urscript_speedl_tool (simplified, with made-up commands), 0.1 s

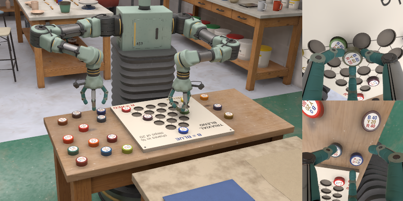R -242 784 1642, 1 100 0, -9 0 100, 78, tips 0 -47 146, 41 24 146, -41 24 146. L 172 786 1650, 1 100 0, 27 0 -96, 40, tips 0 28 146, 24 -14 146, -24 -14 146. Base. Camera 853, 2 42 91, 100 -4 0

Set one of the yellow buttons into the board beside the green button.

right: speedl(in_tool([0.161, -0.001, 0.053, 0.00, 0.05, 0.13]), a=5)
right: rq_move(113)
right: set_thumb([0.000, 0.000, 0.000])
right: set_index([0.000, 0.000, 0.000])
right: set_middle([0.000, 0.000, 0.000])
left: speedl(in_tool([-0.046, -0.036, 0.040, 0.03, -0.01, -0.27]), a=5)
left: rq_move(210)
left: set_thumb([0.000, 0.000, 0.000])
left: set_index([0.000, 0.000, 0.000])
left: set_middle([0.000, 0.000, 0.000])
set_base([0.000, 0.000, 0.00])
